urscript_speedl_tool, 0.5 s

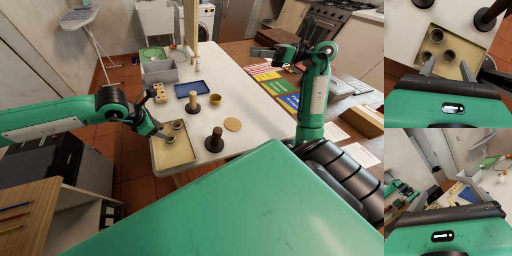R 234 216 527, -95 7 32, 32 26 91, 110. L -124 416 303, 40 88 25, 52 0 -86, 64. Camera 1318, 0 80 60, 100 0 0

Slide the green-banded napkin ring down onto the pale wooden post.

speedl(in_tool([0.000, 0.000, -0.001, 0.00, 0.00, 0.00]), a=5) # right
rq_move(0) # right
speedl(in_tool([-0.007, 0.003, 0.021, -0.01, -0.01, 0.00]), a=5) # left
rq_move(107) # left
